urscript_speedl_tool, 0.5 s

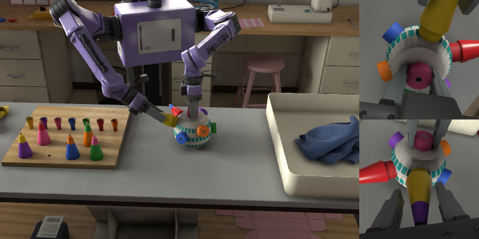R -66 829 1341, 81 58 -7, 14 -30 -94, 55. L 51 808 1338, 0 100 0, -11 0 99, 40. Base. Camera 940, 0 53 85, 100 0 0

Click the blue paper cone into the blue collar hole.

speedl(in_tool([-0.014, 0.043, -0.179, 0.28, -0.49, -0.21]), a=5) # right
rq_move(105) # right
speedl(in_tool([0.000, 0.000, 0.000, 0.00, 0.00, 0.00]), a=5) # left
rq_move(167) # left
set_base([0.000, 0.000, 0.000])
